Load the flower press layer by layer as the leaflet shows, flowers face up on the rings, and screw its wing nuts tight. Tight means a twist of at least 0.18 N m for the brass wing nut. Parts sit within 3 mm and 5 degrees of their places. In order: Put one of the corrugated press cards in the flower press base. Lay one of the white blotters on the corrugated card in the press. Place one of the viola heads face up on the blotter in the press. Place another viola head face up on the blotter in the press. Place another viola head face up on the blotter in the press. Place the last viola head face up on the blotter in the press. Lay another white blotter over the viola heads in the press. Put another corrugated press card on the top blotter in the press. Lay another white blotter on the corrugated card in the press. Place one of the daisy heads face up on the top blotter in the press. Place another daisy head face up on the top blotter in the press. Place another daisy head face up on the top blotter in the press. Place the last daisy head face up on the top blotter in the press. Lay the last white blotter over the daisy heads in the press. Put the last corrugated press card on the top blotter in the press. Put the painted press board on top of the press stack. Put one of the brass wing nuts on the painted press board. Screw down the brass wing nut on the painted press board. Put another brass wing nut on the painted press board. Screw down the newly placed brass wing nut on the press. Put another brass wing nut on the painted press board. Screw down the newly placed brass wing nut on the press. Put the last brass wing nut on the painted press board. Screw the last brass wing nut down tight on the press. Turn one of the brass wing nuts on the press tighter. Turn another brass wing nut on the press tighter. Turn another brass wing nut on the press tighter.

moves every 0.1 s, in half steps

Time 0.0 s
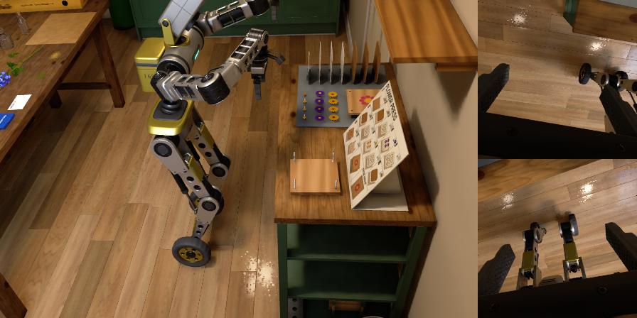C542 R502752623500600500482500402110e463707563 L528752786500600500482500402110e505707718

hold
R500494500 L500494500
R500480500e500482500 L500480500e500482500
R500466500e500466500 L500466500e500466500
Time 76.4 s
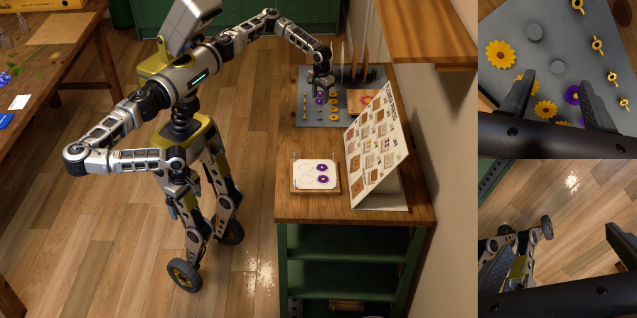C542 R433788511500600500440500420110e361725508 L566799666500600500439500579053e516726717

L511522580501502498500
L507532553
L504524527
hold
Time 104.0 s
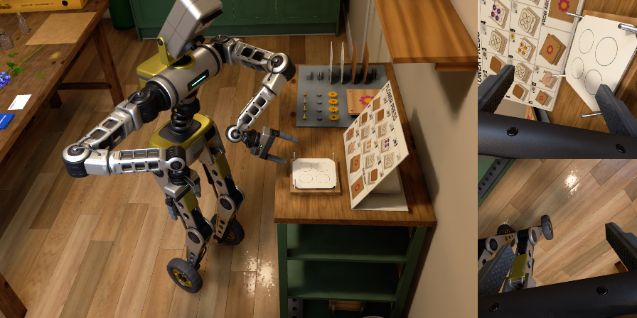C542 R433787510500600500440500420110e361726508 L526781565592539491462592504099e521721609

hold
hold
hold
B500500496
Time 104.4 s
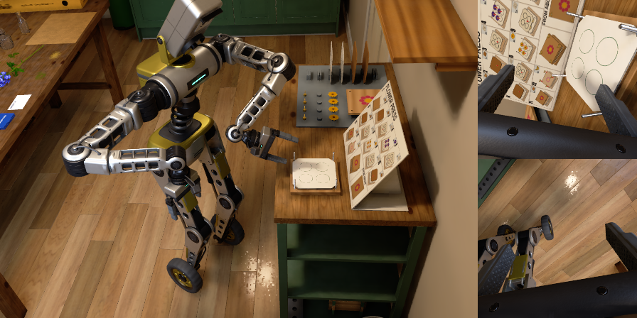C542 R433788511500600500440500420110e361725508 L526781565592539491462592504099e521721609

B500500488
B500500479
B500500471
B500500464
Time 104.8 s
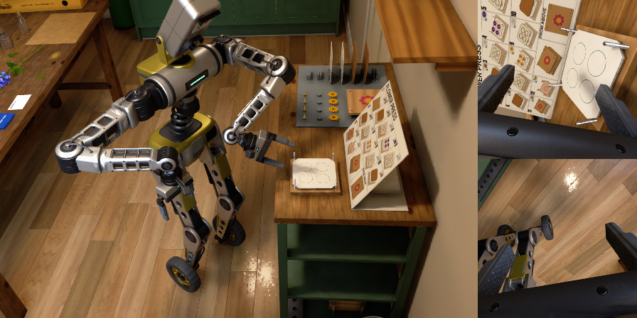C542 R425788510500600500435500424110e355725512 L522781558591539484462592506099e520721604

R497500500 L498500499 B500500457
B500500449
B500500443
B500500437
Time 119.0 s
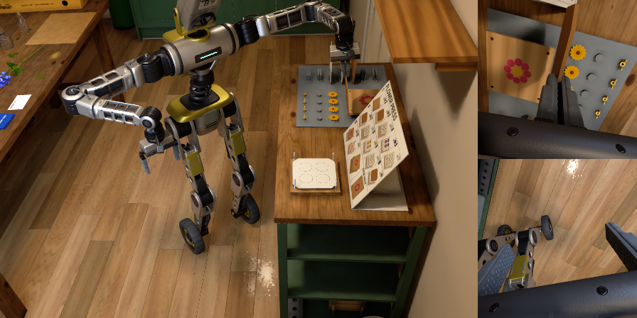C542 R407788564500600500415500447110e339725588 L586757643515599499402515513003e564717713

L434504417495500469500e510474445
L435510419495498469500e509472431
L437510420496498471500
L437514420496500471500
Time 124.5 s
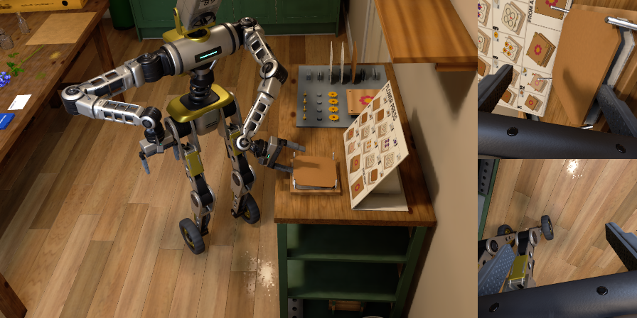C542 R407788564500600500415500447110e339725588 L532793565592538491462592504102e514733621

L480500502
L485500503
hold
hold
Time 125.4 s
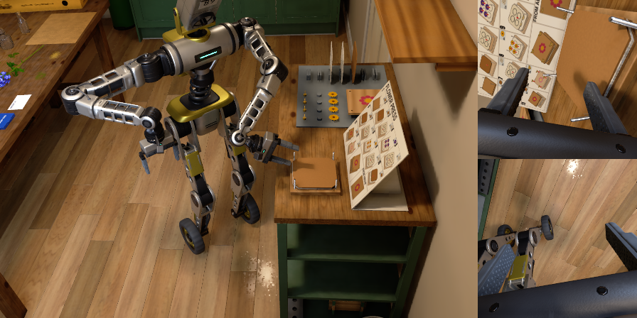C542 R407788564500600500415500447110e339725588 L528786566591540491461592503062e516728621

L534454571503500521500
L548474588502500528500e611444560
L553490595504500532500e608452576
L553496598505500531500
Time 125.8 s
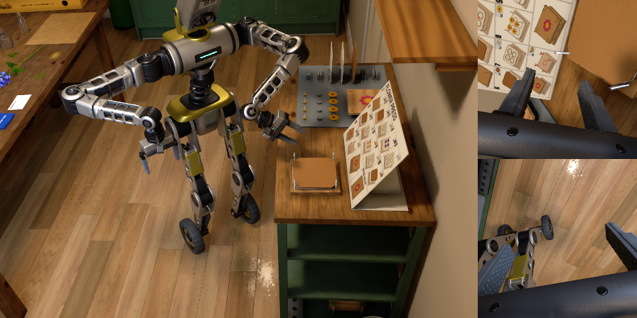C542 R407788564500600500415500447110e339725588 L537780584582557491444582506052e539716634

L552498599505500531500
L551496601504500532500
L551498601506500534500
L548496601507500532500
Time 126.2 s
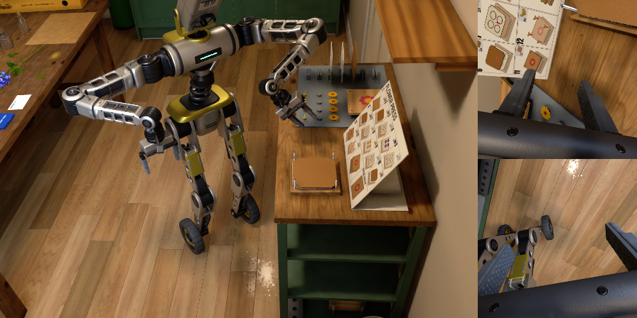C542 R407788564500600500415500447110e339726588 L548779605566575492426567509052e558712659

L545496601505500531500e552494643
L544496603504500532500
L542494602504500532500
L541494603505500531500
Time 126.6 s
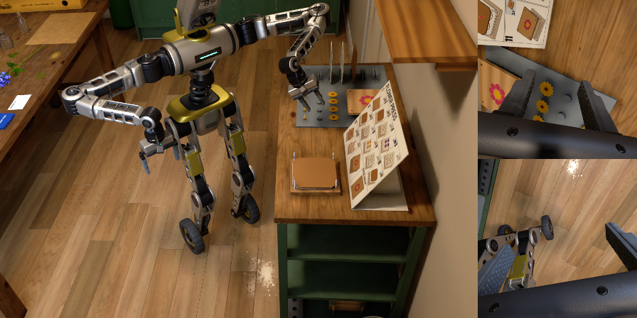C542 R407788564500600500415500447110e339725588 L557778627546589494412547511052e566713692

L540492602505500531500
L538492603505500531500
L537494605505500531500
L536494606505500528500
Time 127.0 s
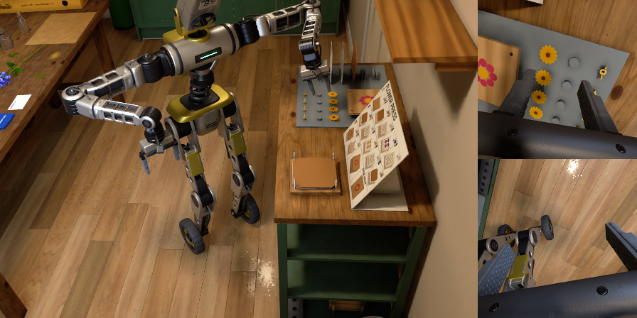C542 R407788564500600500415500447110e339725588 L565776650524597497404524513052e560723723

L534492605505500525500
L534490605505500522500
L536490606504500520500e446546564
L534490608503500515500e447544550
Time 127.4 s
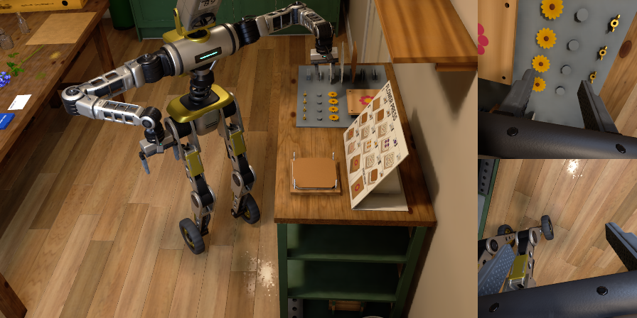C542 R407788564500600500415500447110e339725588 L572774670509600498401509513052e548733741

L533492607502500513500e447522550
L532490608504500508500e449494548
L533490609e450480544
L533488609e451468540
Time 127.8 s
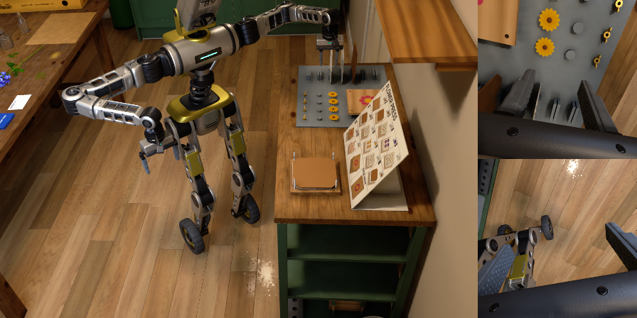C542 R407788564500600500415500447110e339726588 L579772696500600499401500514052e536735752

L532490608e451460537
L529488608e452458532
L529488608e458470525
L526490609e465474520
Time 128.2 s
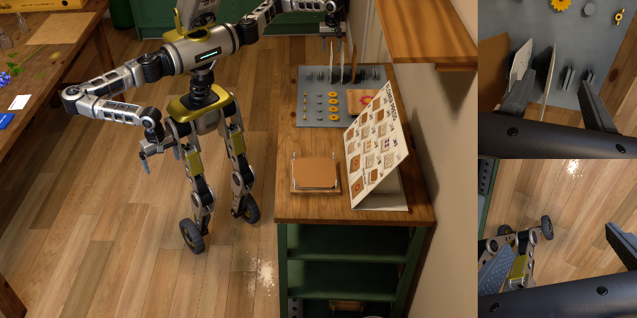C542 R407788564500600500415500447110e339725588 L586769720500600499401500514052e526727759

L523490606e471472512
L519490592
L514492573
L508498541
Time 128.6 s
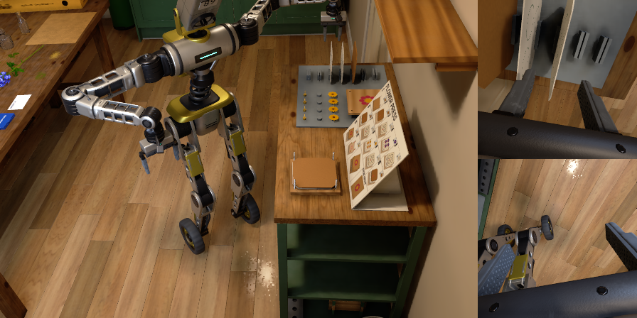C542 R407788564500600500415500447110e339725588 L590767740500600499401500514052e521723761

L504500514
hold
hold
hold
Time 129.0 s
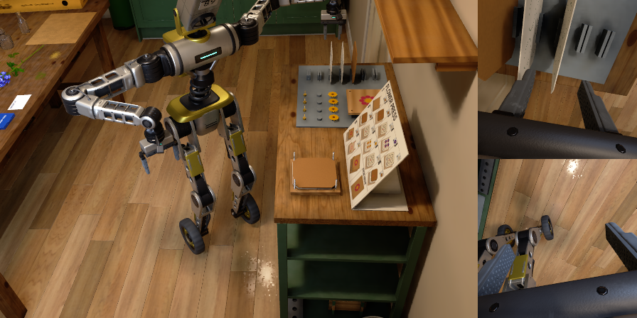C542 R407788564500600500415500447110e339725588 L590767742500600500401500514052e521723761

hold
hold
L501500498
hold
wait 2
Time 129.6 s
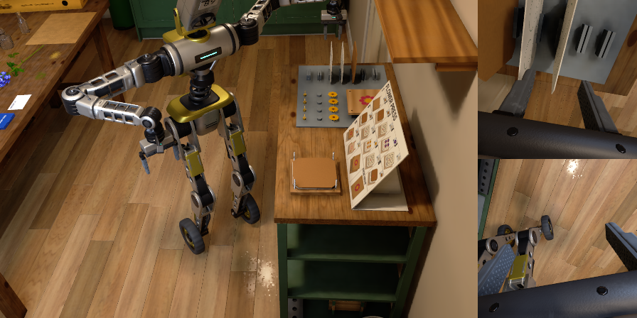C542 R407788564500600500415500447110e339725588 L590767741500600500401500514052e521723761

L496506483500500500468
L494514466
L494526464
L495536469
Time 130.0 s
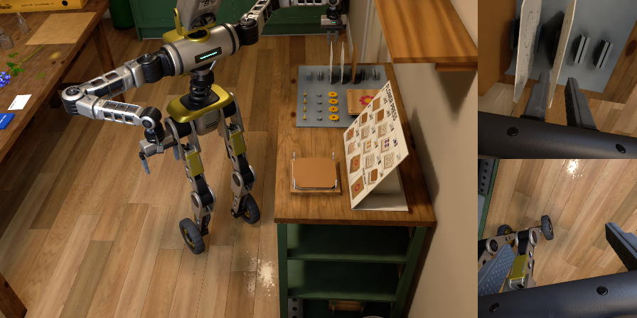C542 R407788564500600500415500447110e339725588 L589771735500600500401500514020e522723760

L496538483
L500534494
L500520500
hold
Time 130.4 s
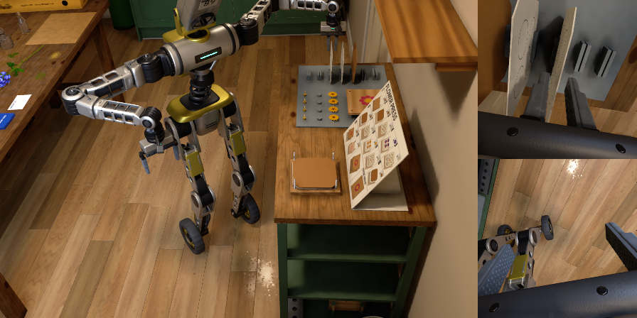C542 R407788564500600500415500447110e339725588 L589777734500600500401500514020e522724760

L500500500
hold
L500500500500500500480
hold
hold
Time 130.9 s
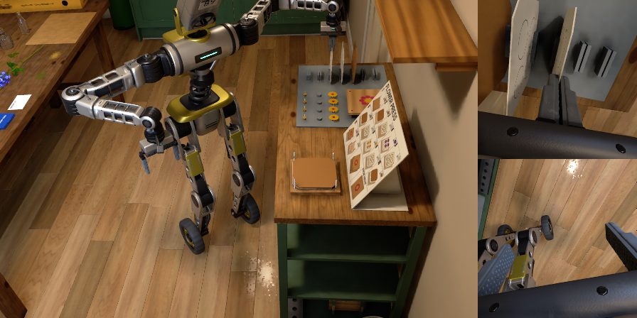C542 R407788564500600500415500447110e339725588 L589777734500600500401500514001e522724760

hold
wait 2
L500466500
L500434494
L494428466
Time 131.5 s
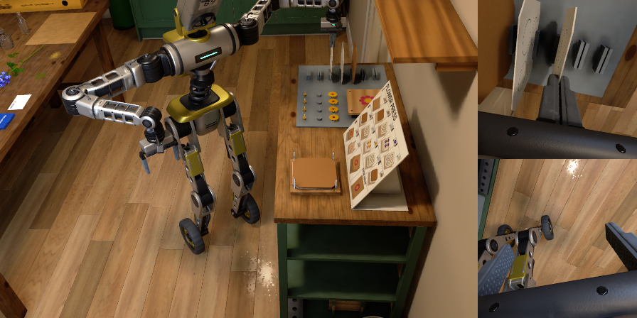C542 R407788564500600500415500447110e339725588 L589772734500600500401500514000e522723760

L490442434e523476488
L488466409e534476482
L486486393e539486478
L485496388e551502470
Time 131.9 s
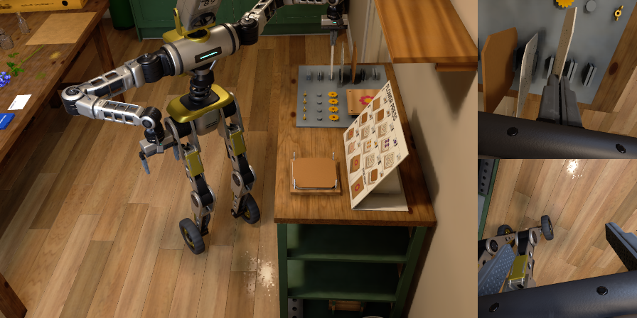C542 R407788564500600500415500447110e339725588 L587762718500600500401500514000e529719757

L485496388
L485496388
L482496388
L481496389
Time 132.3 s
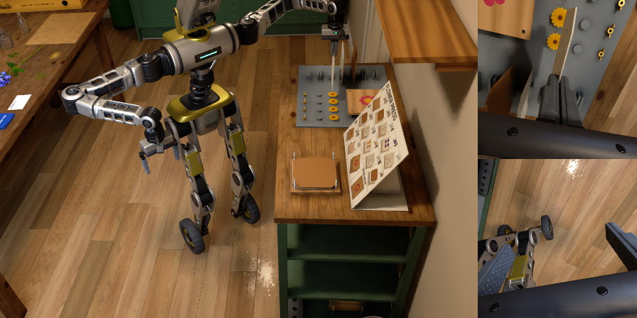C542 R407788564500600500415500447110e339725588 L583761691500600500401500514000e542720748

L481496389498500499500
L474496391498500493500
L467496393499498486500
L459496397497498479500
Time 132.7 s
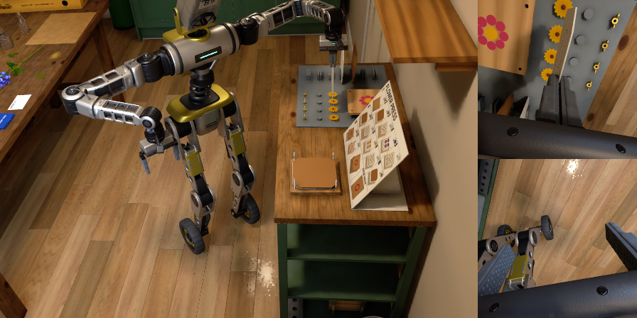C542 R407788564500600500415500447110e339725588 L578760667506600500401506513000e554722734

L452498399495500475500
L449502402495500472500
L449504402495500472500
Re500502500 L448506404496498471500e535512391
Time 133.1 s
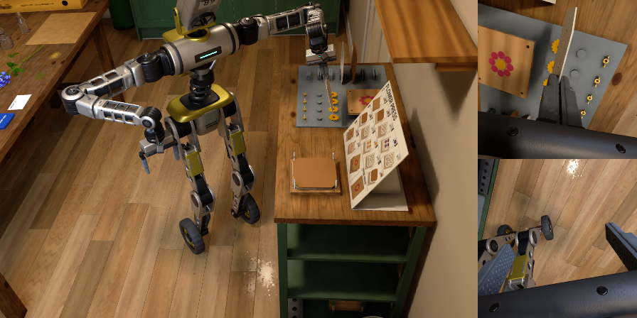C542 R407788564500600500415500447110e339725588 L567760645526597497404526513000e563725716

L448510404496498471500
L448510404495500469500e516504370
L448514404495500469500e505490368
L451514403496500468500e489470365
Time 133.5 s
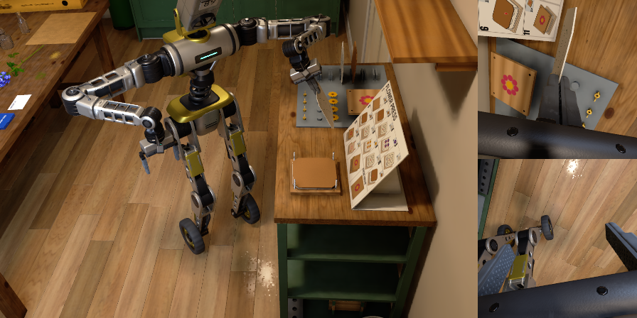C542 R407788564500600500415500447110e339726588 L556763624548588495413548511000e567725688

L451518403496500468500e473458362
L451522403495500469500e458458364
L454522403496500471500e442456370
L457522403496500471500e424454373
